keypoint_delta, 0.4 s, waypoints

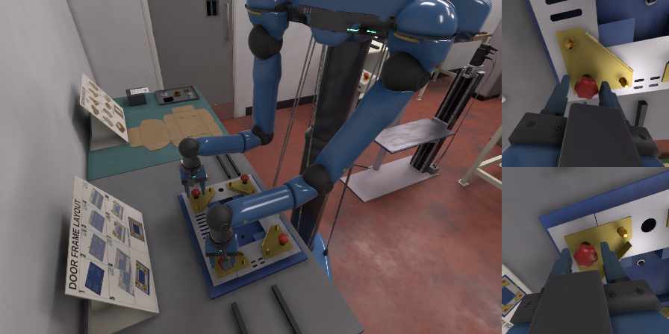R -204 790 772, 0 100 -1, 96 0 29, 50. L -67 790 460, 0 100 0, 100 0 6, 50. Base. Camera 861, 2 64 77, 100 -3 0

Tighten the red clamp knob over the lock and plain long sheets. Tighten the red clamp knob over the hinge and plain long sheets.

R514462497508500486496499515 L509463504498500514502499485 B500500500
